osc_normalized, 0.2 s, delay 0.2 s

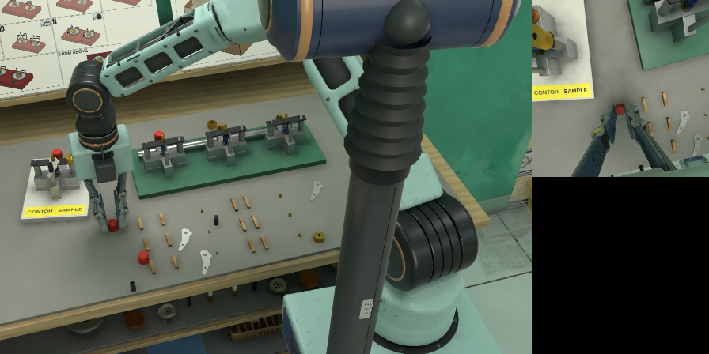R 412 394 35, -1 0 -100, 7 -100 0, 18. Camera -565 379 979, 72 -20 -66, -24 -97 2

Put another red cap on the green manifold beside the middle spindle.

[0.118, -0.157, 0.173, 0.000, 0.000, 0.000, 0.83]
